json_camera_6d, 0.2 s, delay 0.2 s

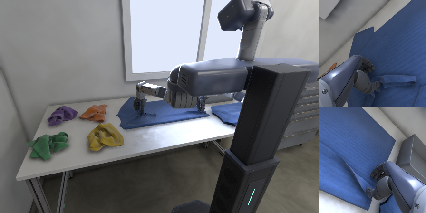R 337 28 1430, 6 98 19, -33 -16 93, 35, tips 15 22 124, 21 72 125, 4 72 125, -13 72 122, -28 74 109. L -140 33 1367, 2 96 30, 32 27 -91, 36, tips 15 -21 124, 21 -72 125, 4 -73 125, -12 -73 122, -28 -74 109. Base. Camera 1491, 4 -89 -46
{"right": {"position": [0.337, 0.028, 1.430], "rotation": [-0.944, 0.115, -0.310, -0.326, -0.157, 0.932], "gripper": 0.035, "thumb": [0.015, 0.022, 0.124], "index": [0.021, 0.072, 0.125], "middle": [0.004, 0.072, 0.125], "ring": [-0.013, 0.072, 0.122], "little": [-0.028, 0.074, 0.109]}, "left": {"position": [-0.140, 0.033, 1.367], "rotation": [0.946, -0.115, 0.304, 0.324, 0.273, -0.906], "gripper": 0.036, "thumb": [0.015, -0.021, 0.124], "index": [0.021, -0.072, 0.125], "middle": [0.004, -0.073, 0.125], "ring": [-0.012, -0.073, 0.122], "little": [-0.028, -0.074, 0.109]}, "base": [0.000, 0.000, 0.000]}

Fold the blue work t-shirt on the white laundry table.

{"right": {"position": [0.335, 0.026, 1.432], "rotation": [-0.943, 0.115, -0.311, -0.327, -0.170, 0.930], "gripper": 0.034, "thumb": [0.015, 0.021, 0.124], "index": [0.021, 0.072, 0.125], "middle": [0.004, 0.072, 0.125], "ring": [-0.013, 0.072, 0.122], "little": [-0.028, 0.074, 0.109]}, "left": {"position": [-0.141, 0.032, 1.369], "rotation": [0.944, -0.118, 0.308, 0.329, 0.285, -0.900], "gripper": 0.036, "thumb": [0.015, -0.021, 0.124], "index": [0.021, -0.073, 0.126], "middle": [0.004, -0.073, 0.125], "ring": [-0.012, -0.073, 0.122], "little": [-0.028, -0.074, 0.110]}, "base": [0.000, 0.000, 0.000]}
